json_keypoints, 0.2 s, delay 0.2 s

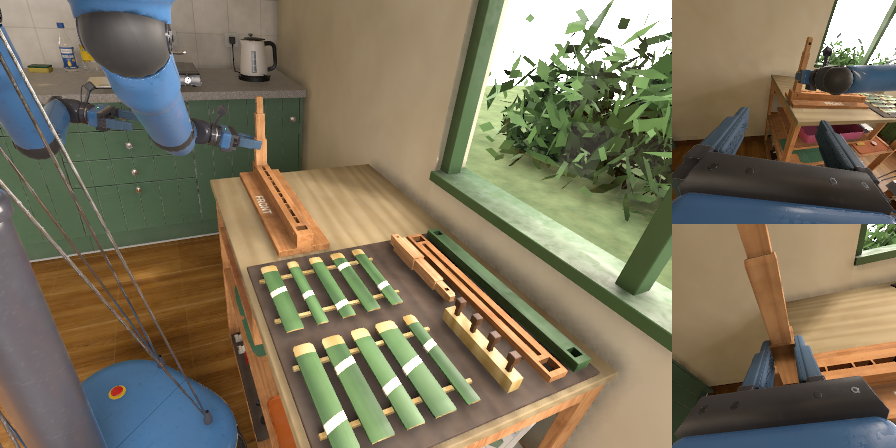R 685 38 135, 74 -62 -26, -64 -76 0, 30. L 528 419 169, 54 -83 -14, -84 -55 0, 94. Base. Camera -319 -737 589, 78 35 -52, 45 -89 7
{"right": {"points": [596.9, 112.2, 166.9, 701.6, 56.9, 135.2, 669.2, 18.4, 135.2]}, "left": {"points": [463.2, 518.2, 186.0, 480.1, 387.6, 168.9, 575.7, 449.8, 168.7]}, "base": [0.0, 0.0, 0.000]}

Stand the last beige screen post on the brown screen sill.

{"right": {"points": [596.6, 112.1, 166.5, 705.1, 61.3, 134.7, 665.0, 13.7, 134.8]}, "left": {"points": [463.1, 518.3, 186.0, 480.0, 387.6, 168.9, 575.6, 449.8, 168.7]}, "base": [0.0, 0.1, 0.000]}
